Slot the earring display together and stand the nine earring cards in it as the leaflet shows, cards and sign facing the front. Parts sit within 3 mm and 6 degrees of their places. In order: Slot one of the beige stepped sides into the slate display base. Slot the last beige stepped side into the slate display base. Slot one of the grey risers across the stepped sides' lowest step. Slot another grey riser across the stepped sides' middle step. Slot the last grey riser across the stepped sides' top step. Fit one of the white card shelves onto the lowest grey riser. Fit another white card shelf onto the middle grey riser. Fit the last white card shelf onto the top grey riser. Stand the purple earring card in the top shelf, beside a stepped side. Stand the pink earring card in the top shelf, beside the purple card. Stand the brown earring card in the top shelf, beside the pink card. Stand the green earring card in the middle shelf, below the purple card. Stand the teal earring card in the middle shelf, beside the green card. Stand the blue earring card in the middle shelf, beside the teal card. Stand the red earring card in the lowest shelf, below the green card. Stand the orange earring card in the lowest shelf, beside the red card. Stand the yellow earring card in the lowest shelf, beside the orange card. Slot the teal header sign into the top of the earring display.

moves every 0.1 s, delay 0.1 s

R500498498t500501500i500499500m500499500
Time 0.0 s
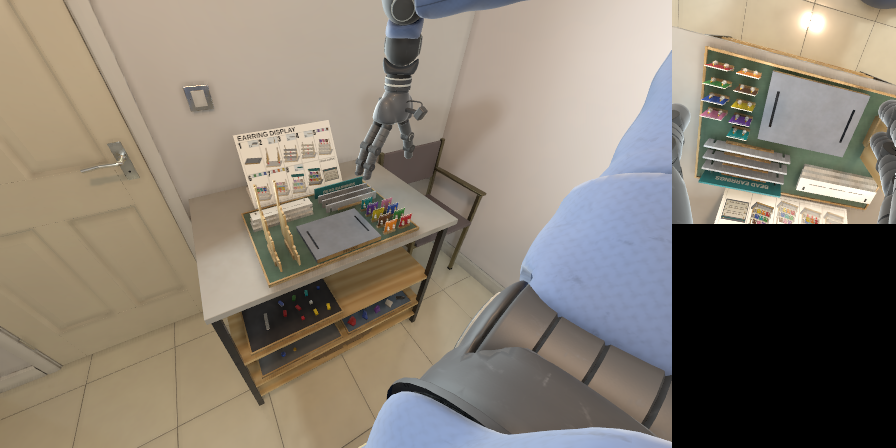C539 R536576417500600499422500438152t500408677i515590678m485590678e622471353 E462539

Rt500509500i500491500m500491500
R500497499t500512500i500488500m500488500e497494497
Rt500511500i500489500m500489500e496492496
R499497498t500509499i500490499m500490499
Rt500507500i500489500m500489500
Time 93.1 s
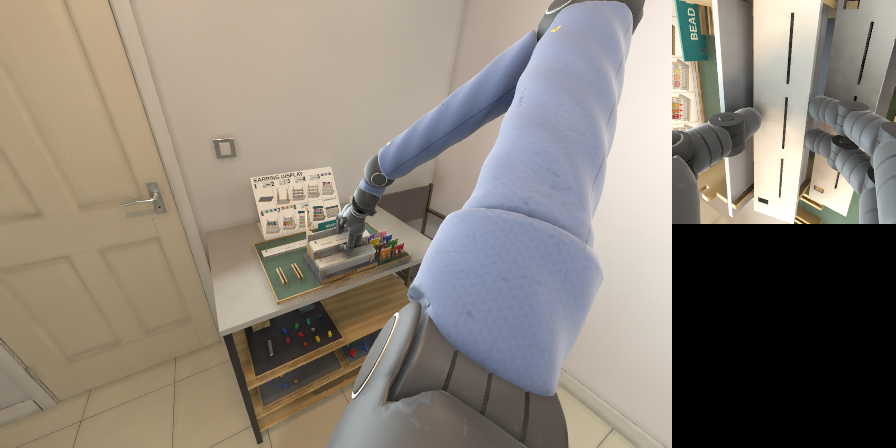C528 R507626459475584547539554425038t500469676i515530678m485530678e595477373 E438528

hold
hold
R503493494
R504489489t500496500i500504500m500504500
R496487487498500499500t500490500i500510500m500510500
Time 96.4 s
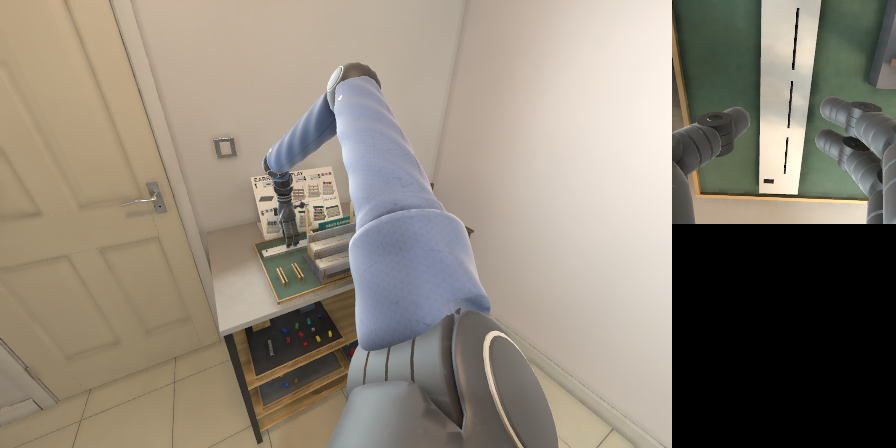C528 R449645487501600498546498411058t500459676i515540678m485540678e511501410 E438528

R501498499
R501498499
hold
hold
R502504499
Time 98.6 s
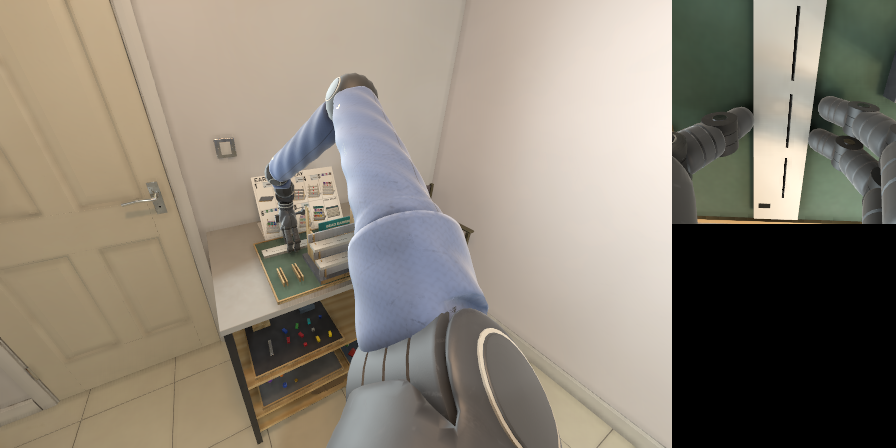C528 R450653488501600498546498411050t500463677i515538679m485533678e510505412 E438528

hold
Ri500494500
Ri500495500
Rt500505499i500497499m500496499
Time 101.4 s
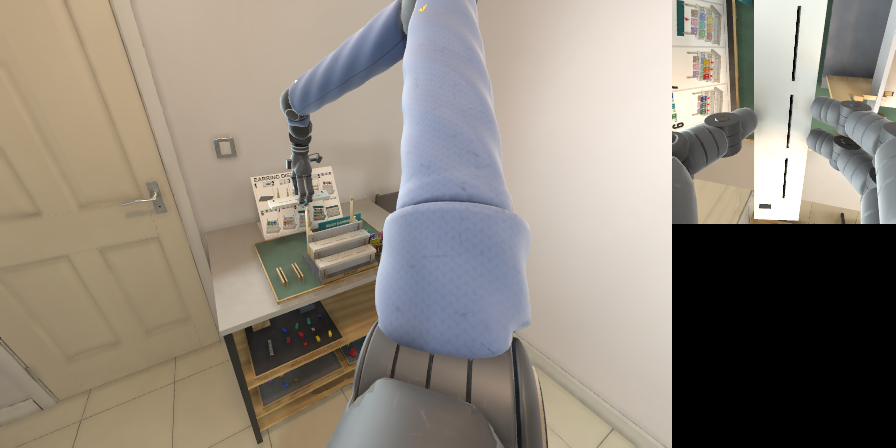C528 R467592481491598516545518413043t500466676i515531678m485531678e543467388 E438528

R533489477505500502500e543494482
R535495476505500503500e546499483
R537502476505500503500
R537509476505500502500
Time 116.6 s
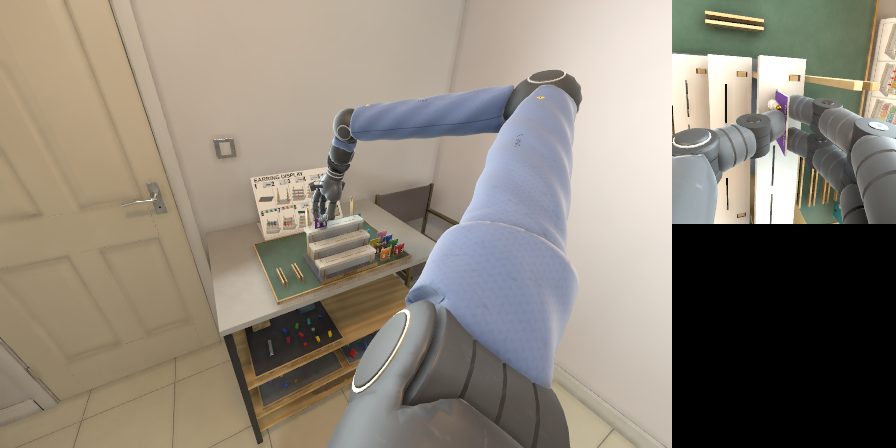C528 R486607464472594517456471585000t500491675i515509677m485509677e599506388 E438528

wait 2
Rt500517491i500484493m500485493
Rt500506497i500494498m500495498
Rt500499500i500501500m500501500
Rt500498500i500502500m500502500
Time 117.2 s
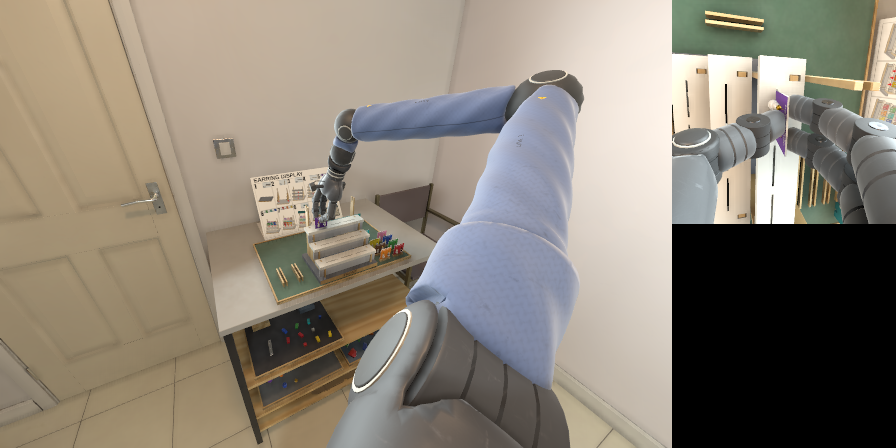C528 R486607464471594517456471585000t500491675i515510678m485509677e600506388 E438528

Rt500497500i500503500m500503500
hold
hold
Rt500499500i500501500m500502500
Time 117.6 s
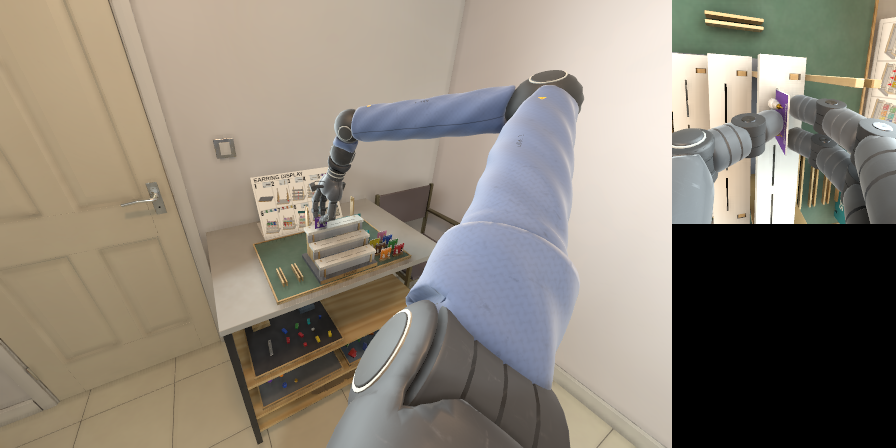C528 R486607464471594517456471585003t500488675i515513678m485512677e600506388 E438528

Rt500498501i500502500m500502500
Rt500497501
Rt500497501m500502500
Rm500501501
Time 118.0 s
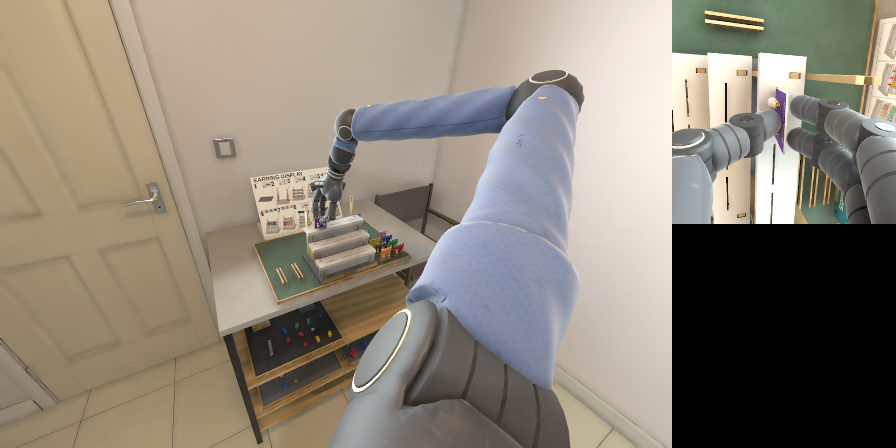C528 R486607464471594517456471585006t500485676i515514678m485514677e600506388 E438528

hold
R500497498
R502489497
R506482496t500499501
R513482498500500499500
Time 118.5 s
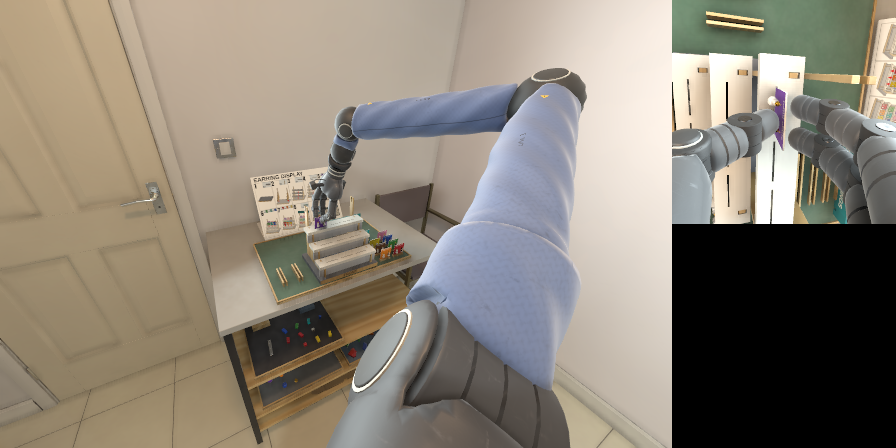C528 R487604464471594517456471585008t500484676i515515678m485515678e600505387 E438528

R520487503499500499500
R532493509498500499500
R543498513497500499500
R549503515497500499500
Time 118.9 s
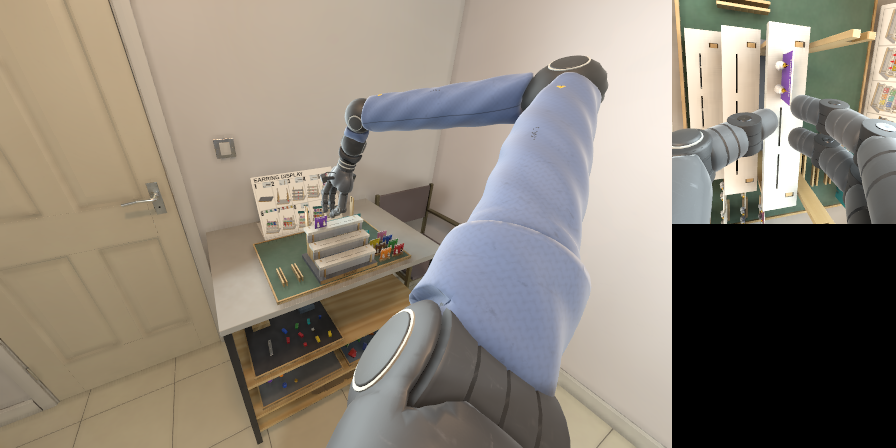C528 R498600467473595515456473586009t500483677i515515678m485515678e604501383 E438528

R550507516498500498500
R548511517498500498500
R547513518498500498500
R545517521498500498500e496502504
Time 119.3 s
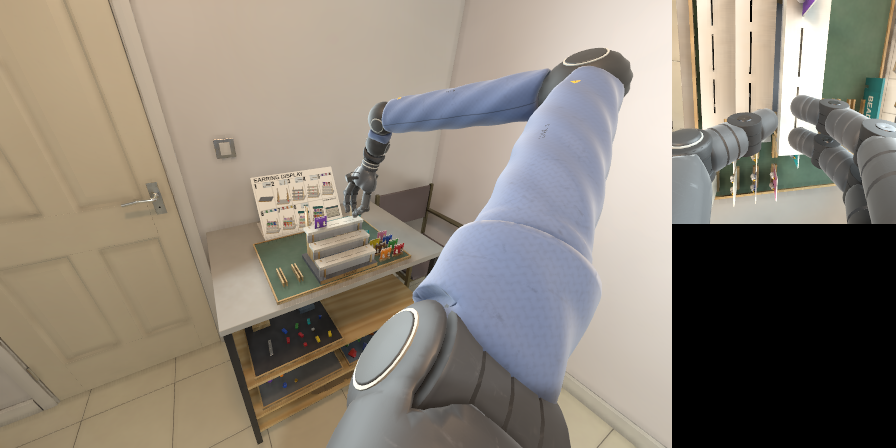C528 R519605475474596511455478587009t500483677i515515678m485515678e607498378 E438528

R542519523498500498500e493505509
R539523524498500498500e491511514
R536527526498500499500e489515518
R533531527499500498500e487520521
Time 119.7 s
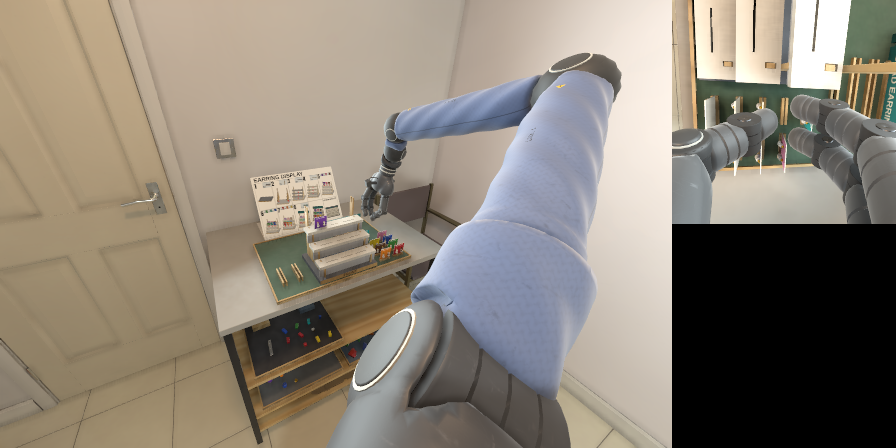C528 R537615485476597507455482587009t500483677i515515678m485515678e606500380 E438528

R529533526499500498500e484523524
R526533525498501498500e482527526
R524532523498501498500
R517528517499500498500
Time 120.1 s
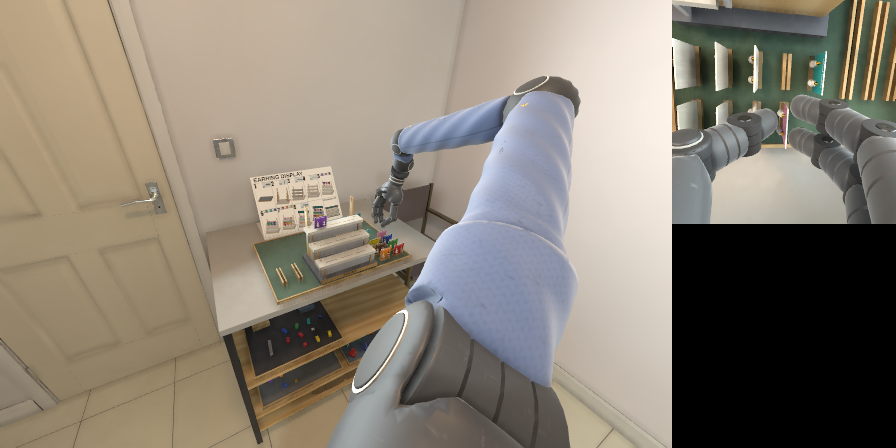C528 R549630497478597503455486588009t500483677i515515678m485515678e600508389 E438528

R510520511500500498500
R504509504500500499500
R501501499
hold
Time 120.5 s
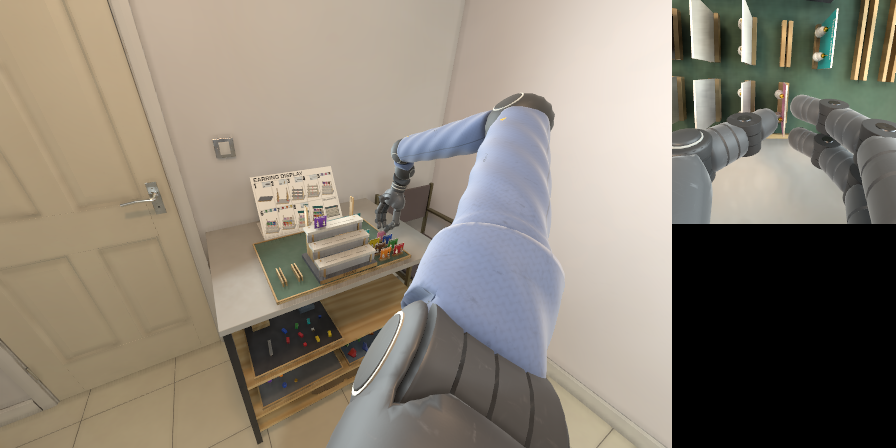C528 R553638502479598502454489588009t500483677i515515678m485515678e595515394 E438528

hold
hold
hold
hold
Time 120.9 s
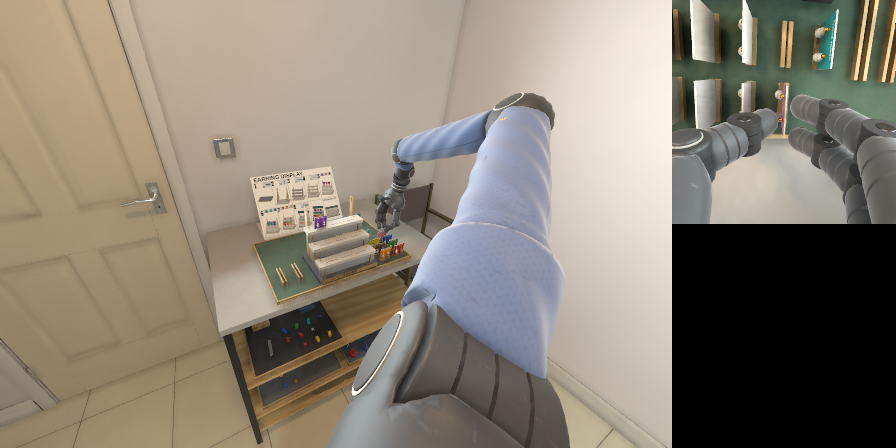C528 R553638502479598502454488588009t500483677i515515678m485515678e596515394 E438528

R499498499
hold
hold
hold
R499505498
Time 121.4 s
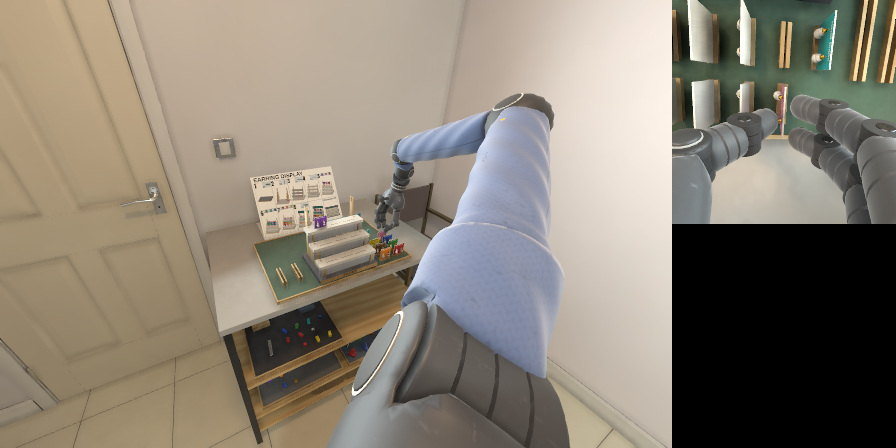C528 R553638502479598502454488588009t500483677i515515678m485515678e595515395 E438528

R497511498
R496513498
R497511499
R499506498
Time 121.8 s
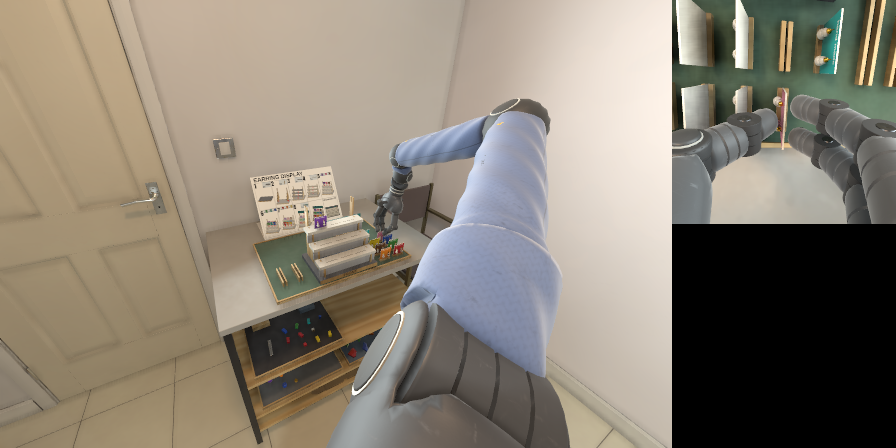C528 R551643502479598502454489588009t500483677i515515678m485515678e595517395 E438528

hold
hold
R500498498t500505500i500496500m500495500
Rt500506500m500494500
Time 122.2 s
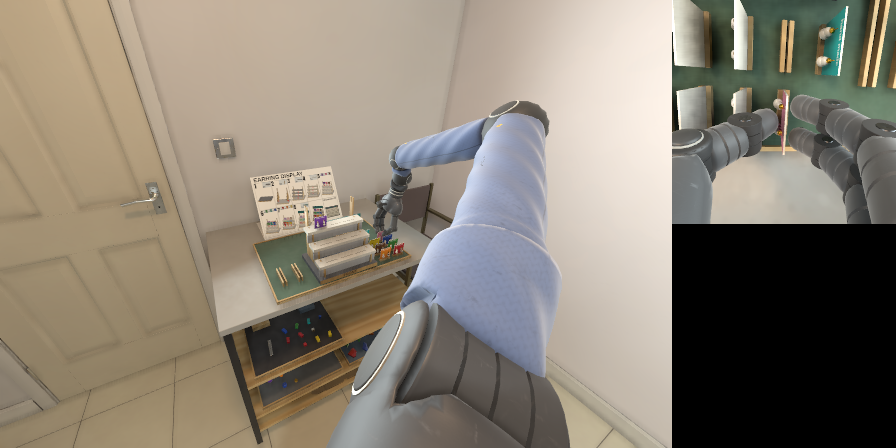C528 R551644502479598502454488588009t500484677i515515678m485515678e595518396 E438528

Ri500496501
Rt500505499i500495500m500495499
Rt500501500i500498500m500498500
Rt500511495i500493496m500491496
Rt500521489i500485492m500483492
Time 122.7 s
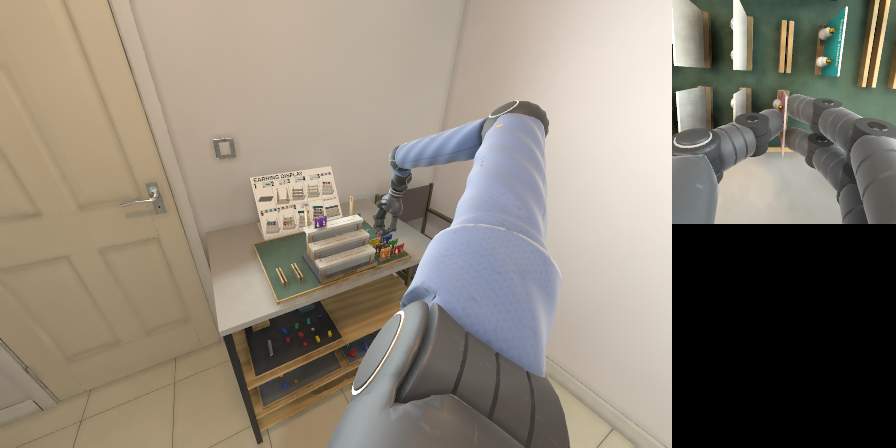C528 R551644502479598502454488588000t500489677i515510679m485510679e595518396 E438528

Rt500528483i500480489m500477488
Rt500526485m500478489
Rt500526485
hold
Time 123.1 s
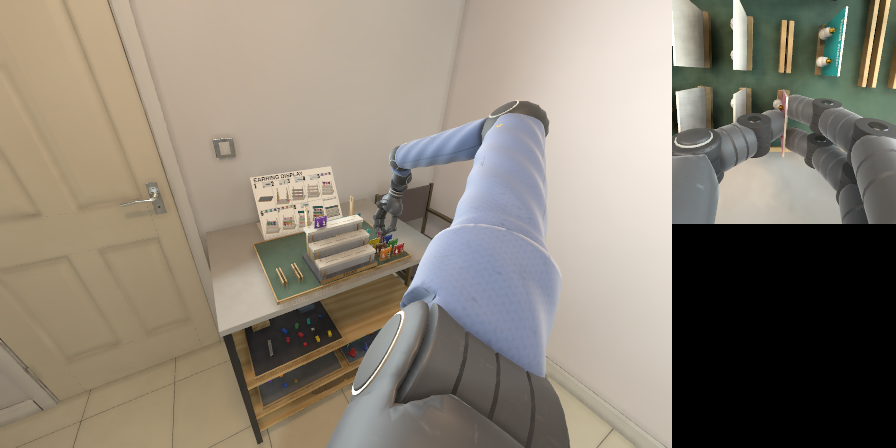C528 R551644502479598502454488588000t500491676i515509677m485509678e595518396 E438528

hold
R501498498
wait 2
R501492498
R500485497
